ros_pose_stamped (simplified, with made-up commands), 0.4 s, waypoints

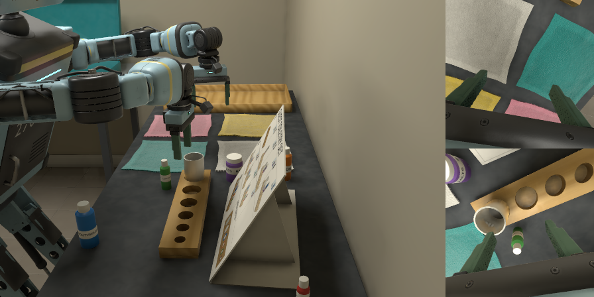R 489 66 146, 0 0 -100, -11 -99 0, 78. L 529 347 194, 1 0 -100, -97 -23 -1, 98. Base. Camera 745 -1011 624, -12 91 -40, 99 12 -2
right_pose: {position: {x: 0.4889, y: 0.0655, z: 0.1464}, orientation: {x: -0.998, y: 0.057, z: -0.002, w: 0.001}}
right_gripper: {position: 0.0778}
left_pose: {position: {x: 0.5291, y: 0.3472, z: 0.1941}, orientation: {x: -0.783, y: 0.622, z: -0.006, w: 0.002}}
left_gripper: {position: 0.0984}
base: {forward: 0.0000, left: 0.0000, turn_left: 0.000}

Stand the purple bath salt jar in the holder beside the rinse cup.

right_pose: {position: {x: 0.4595, y: -0.0091, z: 0.1485}, orientation: {x: -0.982, y: 0.186, z: 0.004, w: -0.001}}
left_pose: {position: {x: 0.5595, y: 0.3023, z: 0.1799}, orientation: {x: -0.819, y: 0.573, z: -0.007, w: 0.000}}
base: {forward: 0.0001, left: 0.0000, turn_left: 0.000}
